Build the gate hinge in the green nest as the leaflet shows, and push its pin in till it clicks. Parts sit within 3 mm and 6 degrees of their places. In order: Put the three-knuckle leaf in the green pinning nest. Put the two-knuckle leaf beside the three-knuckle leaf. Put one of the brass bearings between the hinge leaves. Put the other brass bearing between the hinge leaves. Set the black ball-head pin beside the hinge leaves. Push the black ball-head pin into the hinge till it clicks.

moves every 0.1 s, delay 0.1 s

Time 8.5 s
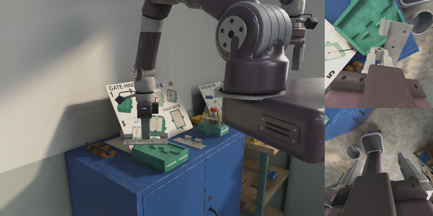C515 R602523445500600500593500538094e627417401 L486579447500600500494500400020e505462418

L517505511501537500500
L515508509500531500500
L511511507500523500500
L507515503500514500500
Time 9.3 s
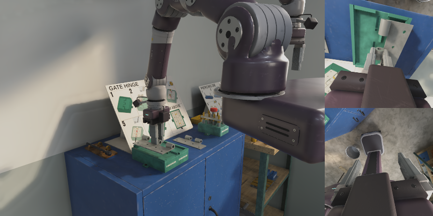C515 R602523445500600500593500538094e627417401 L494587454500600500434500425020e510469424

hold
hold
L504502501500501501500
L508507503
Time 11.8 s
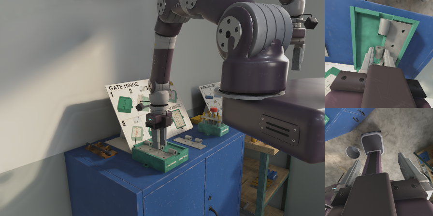C515 R602523445500600500593500538094e627417401 L496591455499600501433500426027e511472426

L533476524504500496500
L543486532505501494500
L548495536506501493500
L550499537506501493500
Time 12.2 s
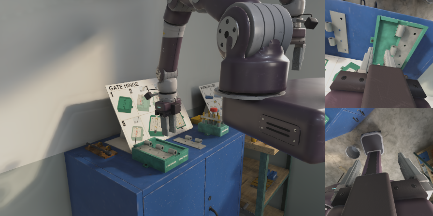C515 R602523444500600500593500538094e627417401 L508582464504600506433507426030e519466426

L550500537506501493500
L550500537507501493500
L546503534506500494500
L537511527505500495500
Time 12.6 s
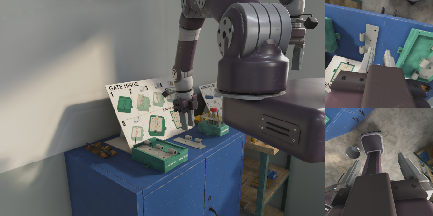C515 R602523445500600500593500538094e627417401 L528582481513598514433519428030e529470431

L525518519503500496500
L514521511502500498500
L506517505
L502509501
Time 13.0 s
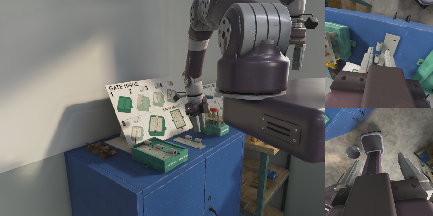C515 R602523445500600500593500538094e627417401 L539588490517597518434525429030e535479435

hold
hold
L500499499
L499503500
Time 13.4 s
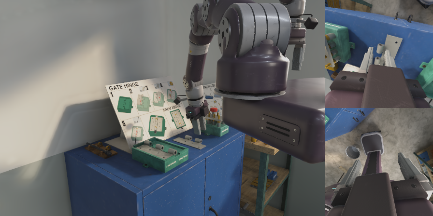C515 R602523445500600500593500538094e627417401 L540590491517597519434526429030e535482436

L496512503
L495519504501500499500
L497520504
L500519503
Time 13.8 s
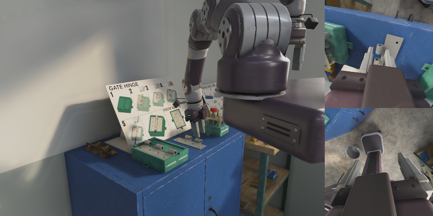C515 R602523445500600500593500538094e627417401 L539595492518597519434526429030e534487436

L502516503
L503512502
L502506500
hold
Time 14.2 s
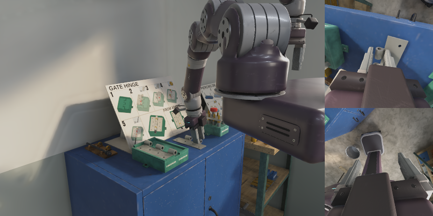C515 R602523445500600500593500538094e627417401 L539602493518596519434526429030e534494437

hold
L500502499500500500471
hold
hold
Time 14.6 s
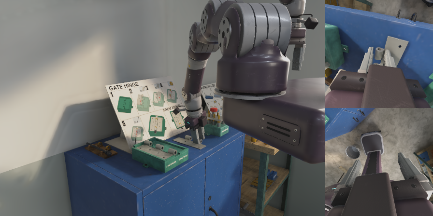C515 R602523445500600500593500538094e627417401 L539602493518596519434526429021e534495437

hold
L500500499
L500491499500499500500
L499480498500497500500
L495466498500487500500
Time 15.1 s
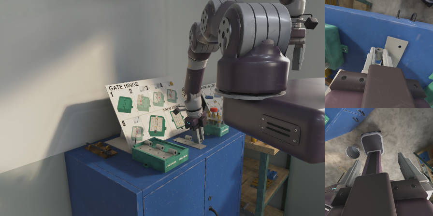C515 R602523445500600500593500538094e627417401 L539602493518596519435526429019e534494437

L489459495500474500500
L485463493500465500500
L483473492499462500500
L482481492499460499500
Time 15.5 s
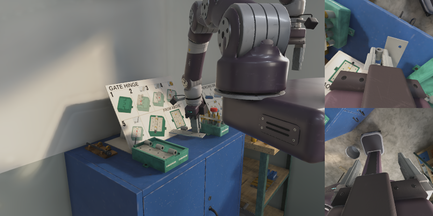C515 R602523445500600500593500538094e627417401 L535588492511596524461527412019e534478435

L480485491500459499500
L479489489500459500500
L479490488500459500500
L478492486500459500500
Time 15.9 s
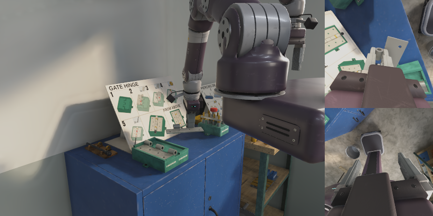C515 R602523445500600500593500538094e627417401 L528582488498597526517526405019e534470433

L477495484500459500500
L475497484501459500500
L475498483501459501500
L475498481500459501500
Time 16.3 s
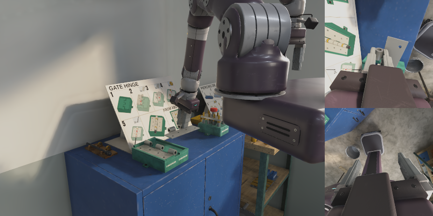C515 R602523445500600500593500538094e627417401 L518581482485597522568526431019e533468430

L475497481500459500500
L476496481501460500500
L476495480501460500500
L476494480500459500500
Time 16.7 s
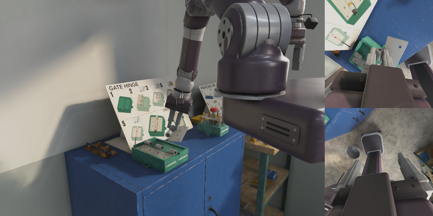C515 R602523445500600500593500538094e627417401 L508581474476597510595526481019e530468429

L477493480500459500500
L478494480500460501500
L479495481501461501500
L481500483500465500500
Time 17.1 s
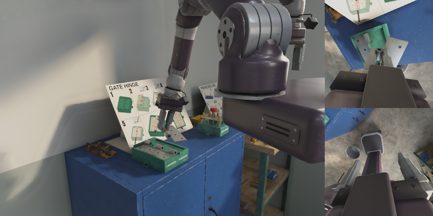C515 R602523445500600500593500538094e627417401 L499579466474596496589526537019e525468427

L484505485500471500500
L490512490500481500500
L495516494500490500500
L499511497
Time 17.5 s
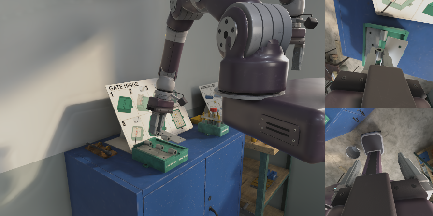C515 R602523445500600500593500538094e627417401 L492581460478596486566526571019e520472427

L501503498500499500500
hold
L501498499
hold
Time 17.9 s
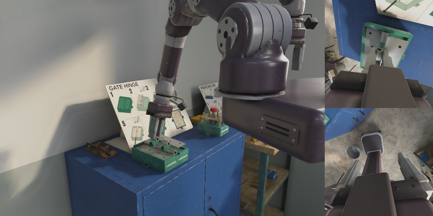C515 R602523445500600500593500538094e627417401 L491585459478596485563526573019e519475428

L500500500
L501502501
L501504500501501500500
L501503500
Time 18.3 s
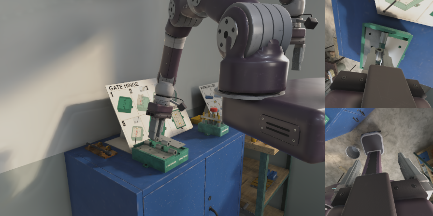C515 R602523445500600500593500538094e627417401 L491586460478596485563526573019e519476428

L501502499500500500500
L499501501
L497500502
L498501501499500499500
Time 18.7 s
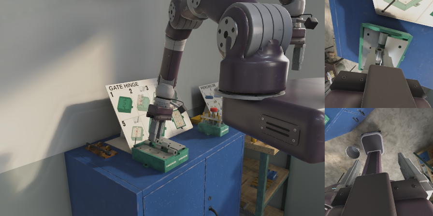C515 R602523445500600500593500538094e627417401 L491587460477596485563526573019e519477428

L499502501499500498500
L500503501499500498500
L500504500498500497500
L500504499498500497500
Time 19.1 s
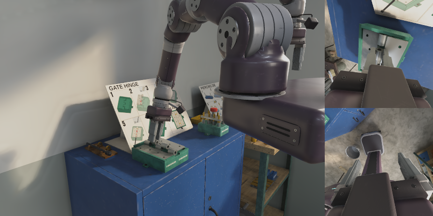C515 R602523445500600500593500538094e627417401 L491589460480597483564526573019e518480429

L500504499
L500505499
L500506499
L500503499
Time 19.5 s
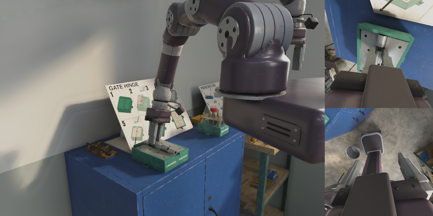C515 R602523444500600500593500538094e627417401 L491591460482597481564526572019e517483430

hold
L501500499
hold
hold
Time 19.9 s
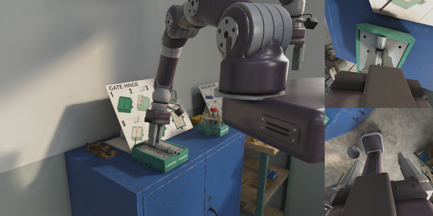C515 R602523445500600500593500538094e627417401 L491592460483597481565526572019e517484430

L500500500500500501510
L500500500500500501508
L501500500
hold
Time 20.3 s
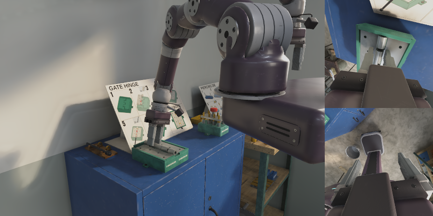C515 R602523444500600500593500538094e627417401 L491592460482597481564526572027e517484430

hold
L501499499
L501495500
L503487501
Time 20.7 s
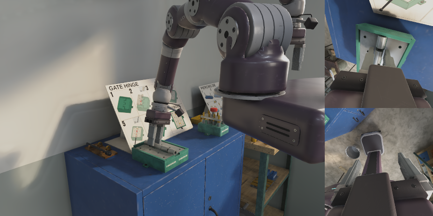C515 R602523445500600500593500538094e627417401 L491592460482597481564526572027e517484430

L505476502
L506463501
L506453496
L506448487
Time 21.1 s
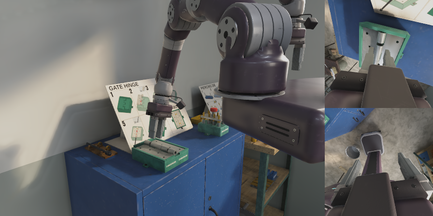C515 R602523445500600500593500538094e627417401 L492583461482597481564526572027e519476429

L505448480500500499500
L504448478
L503451478
L503457482
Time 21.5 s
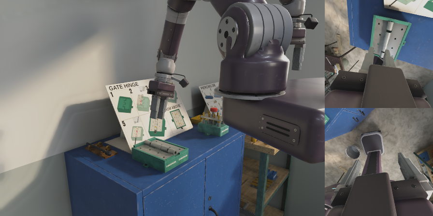C515 R602523445500600500593500538094e627417401 L495562455482597482565525572027e521456420

L503465487
L503473491
L502481494
L501490496
